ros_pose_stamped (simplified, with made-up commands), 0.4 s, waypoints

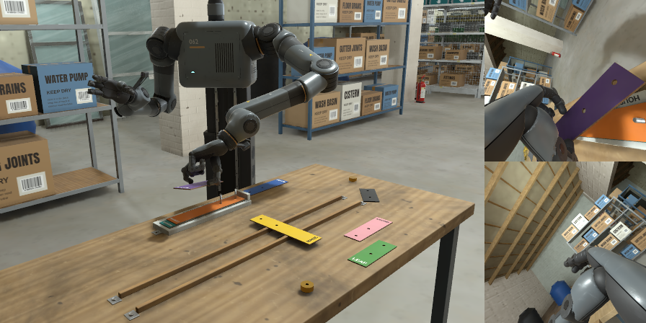R 473 -230 364, 86 51 6, 45 -81 36, 96, tips 17 -13 122, 29 106 123, 6 107 125, -18 107 121. L 622 85 108, 55 -7 -83, 1 100 -8, 26, tips 16 -17 108, 27 -76 110, 6 -44 64, -13 -42 57. Base. Camera 1753 457 525, -94 -20 -28, -20 98 -2
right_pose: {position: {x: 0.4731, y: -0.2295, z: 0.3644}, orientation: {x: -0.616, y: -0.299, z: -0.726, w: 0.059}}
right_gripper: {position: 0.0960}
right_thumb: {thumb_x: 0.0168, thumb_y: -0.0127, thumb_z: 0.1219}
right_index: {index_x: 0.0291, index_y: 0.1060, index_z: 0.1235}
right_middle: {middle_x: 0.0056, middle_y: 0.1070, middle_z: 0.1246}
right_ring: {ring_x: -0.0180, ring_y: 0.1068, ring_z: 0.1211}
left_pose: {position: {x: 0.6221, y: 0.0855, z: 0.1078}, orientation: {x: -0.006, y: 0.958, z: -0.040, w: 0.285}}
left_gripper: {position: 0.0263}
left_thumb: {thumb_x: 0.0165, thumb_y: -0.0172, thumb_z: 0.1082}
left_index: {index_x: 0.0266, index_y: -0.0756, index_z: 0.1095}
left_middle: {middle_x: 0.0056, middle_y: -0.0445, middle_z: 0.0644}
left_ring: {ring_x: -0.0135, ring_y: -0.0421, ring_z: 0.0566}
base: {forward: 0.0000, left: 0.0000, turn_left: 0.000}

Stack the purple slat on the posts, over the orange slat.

right_pose: {position: {x: 0.4727, y: -0.2303, z: 0.3642}, orientation: {x: -0.617, y: -0.299, z: -0.726, w: 0.060}}
left_pose: {position: {x: 0.5755, y: 0.0745, z: 0.0973}, orientation: {x: 0.184, y: 0.941, z: -0.097, w: 0.267}}
left_gripper: {position: 0.0117}
left_thumb: {thumb_x: 0.0188, thumb_y: -0.0311, thumb_z: 0.1047}
left_index: {index_x: 0.0256, index_y: -0.0620, index_z: 0.1045}
left_middle: {middle_x: 0.0056, middle_y: -0.0447, middle_z: 0.0650}
left_ring: {ring_x: -0.0134, ring_y: -0.0423, ring_z: 0.0574}
base: {forward: 0.0003, left: 0.0000, turn_left: -0.001}
